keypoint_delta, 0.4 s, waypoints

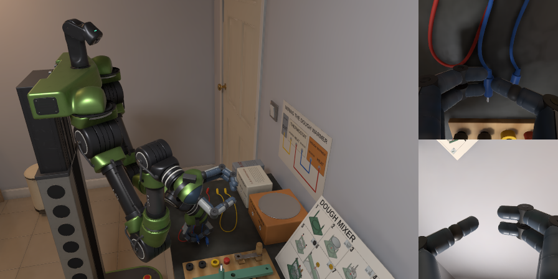R 60 476 653, 99 13 -11, 15 -43 89, 23, tips 0 -20 129, 12 19 131, -12 19 131. L -60 934 982, 0 100 -1, 99 0 13, 4, tips 0 12 127, 12 -9 130, -12 -10 130. Base. Camera 1808, -1 45 89, 100 1 0

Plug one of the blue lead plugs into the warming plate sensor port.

R499500500500502496502498504t500499500i500500500m500500500 L522464532517495465531495452t500491494i500508496m500509495 B500500500
